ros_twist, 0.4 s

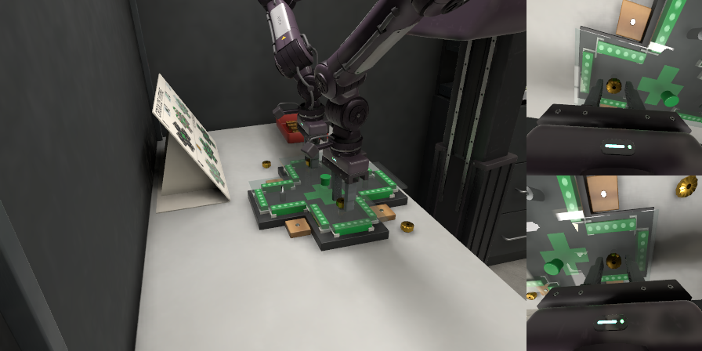R 284 -183 67, -1 1 -100, -20 -98 0, 40. L 327 33 67, -1 0 -100, -4 -100 0, 40. Base. Camera 747 624 511, -32 -82 -46, -92 39 -6

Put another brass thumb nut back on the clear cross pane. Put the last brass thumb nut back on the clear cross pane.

right_twist: {linear: {x: 0.009, y: -0.014, z: 0.051}, angular: {x: 0.01, y: 0.00, z: 0.11}}
right_gripper: {position: 0.044}
left_twist: {linear: {x: -0.010, y: 0.008, z: 0.046}, angular: {x: 0.00, y: 0.01, z: 0.09}}
left_gripper: {position: 0.044}
cmd_vel: {linear: {x: 0.000, y: 0.000}, angular: {z: 0.000}}
